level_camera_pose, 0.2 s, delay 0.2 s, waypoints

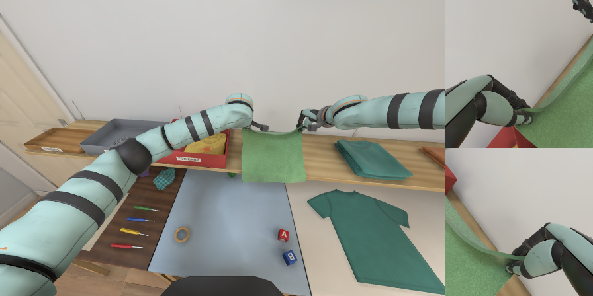R 303 319 494, -3 95 31, -11 -31 94, 0, tips 12 31 105, 17 41 105, 4 41 106. L 99 318 500, 10 95 31, -28 32 -90, 0, tips 13 -31 106, 19 -43 106, 7 -41 107. Base. Head 0 40. Camera 794, 0 65 76, 100 0 0
R576580373497595531489469594000t500500500i500500500m500500500 L525579375510595531472532410000t500500500i500500500m500500500 B500500500 E500500

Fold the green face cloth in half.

R576580376495595531485469594000t502525490i499484493m500494496 L525580377509595531472532410000t502473489i497516493m497510494
